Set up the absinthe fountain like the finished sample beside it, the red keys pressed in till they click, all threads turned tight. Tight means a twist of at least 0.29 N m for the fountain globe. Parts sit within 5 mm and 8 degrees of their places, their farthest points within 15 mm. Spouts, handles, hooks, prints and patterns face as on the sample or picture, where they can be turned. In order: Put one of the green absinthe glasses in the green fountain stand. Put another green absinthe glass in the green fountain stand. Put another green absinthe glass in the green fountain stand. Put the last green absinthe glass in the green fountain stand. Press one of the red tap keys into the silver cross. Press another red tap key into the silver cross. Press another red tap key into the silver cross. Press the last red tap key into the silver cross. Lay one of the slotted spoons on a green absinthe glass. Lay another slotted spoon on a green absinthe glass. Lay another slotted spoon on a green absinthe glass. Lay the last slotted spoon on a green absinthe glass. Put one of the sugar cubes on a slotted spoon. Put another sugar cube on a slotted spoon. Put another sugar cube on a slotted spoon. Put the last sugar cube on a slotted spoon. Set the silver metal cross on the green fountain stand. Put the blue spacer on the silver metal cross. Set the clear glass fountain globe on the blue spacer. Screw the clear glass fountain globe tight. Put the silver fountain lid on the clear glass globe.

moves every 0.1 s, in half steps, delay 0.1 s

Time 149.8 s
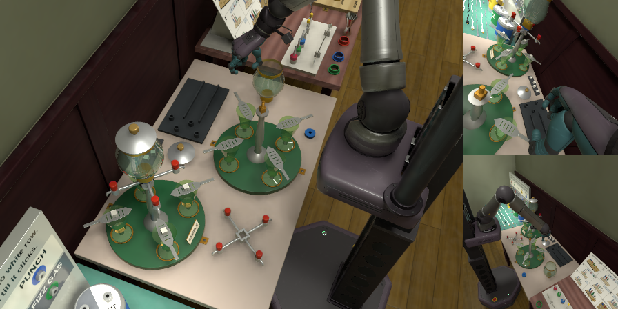C554 R518758517500600500409500458033t517515614i515583617m506543574r490540566l478539559e588642493

Rt499481503
Rt499491499i500505499
Rt500497499i500504499
hold
hold
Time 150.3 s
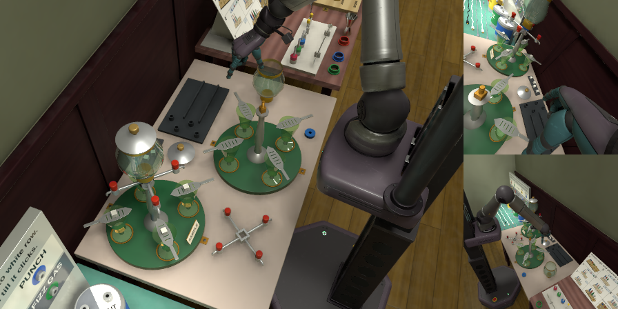C554 R518757517500600500409500458071t515488623i515605624m506543574r490540566l478539559e588642493

hold
hold
hold
hold
hold
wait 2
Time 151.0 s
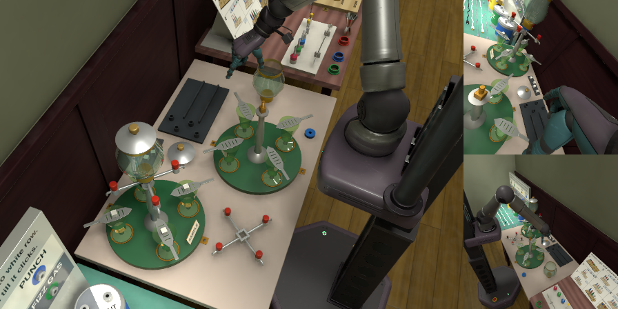C554 R518757517500600500409500458072t515488623i515606623m506543574r490540566l478539559e588642493

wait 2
R479516492500502500500t500514502i500485502
R452534487500506500500t500517502i500481502
R422556480500508500500t500515501i500484501
R404570477500510500500t500511500i500488500
R394580474500510500500t500511500i500488500
R392584473500512500500t500513500i500488500
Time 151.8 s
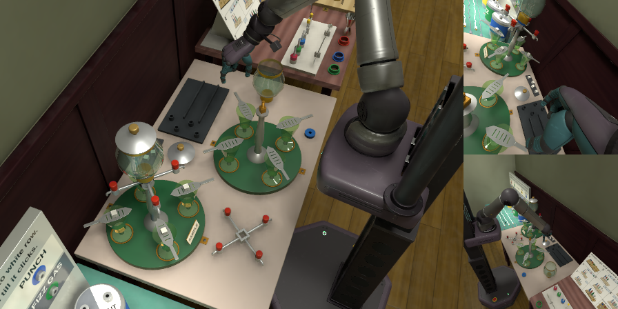C554 R510763516500600500408500460046t515504625i515587625m506543574r490540566l478539559e581647496

R390584474501514502500t500511500i500488500
R390584474501516502500t500509500i500495500
R387584473501520502500t500508500i500495500
R387584473501524502500t500500499i500496499
R387586473503528501500t500505499i501490499m500500498r500500499l501500499
